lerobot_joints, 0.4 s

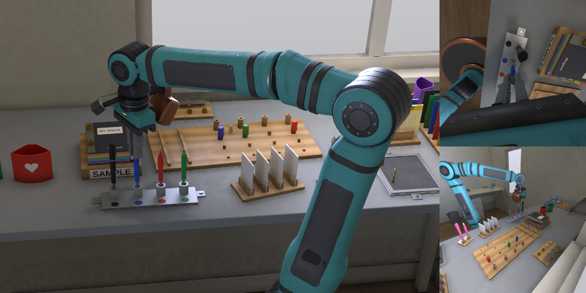R joints -69 -16 118 0 79 112, 214 394 136, -1 -1 -100, 69 73 -1, 10. Camera -1189 -23 1047, 84 13 -52, 17 -98 3
{"j1.pos": -68.7, "j2.pos": -16.2, "j3.pos": 117.6, "j4.pos": 0.2, "j5.pos": 79.2, "j6.pos": 112.1, "grip.pos": 9}

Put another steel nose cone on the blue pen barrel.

{"j1.pos": -68.5, "j2.pos": -16.0, "j3.pos": 117.6, "j4.pos": 0.4, "j5.pos": 79.3, "j6.pos": 165.3, "grip.pos": 18}
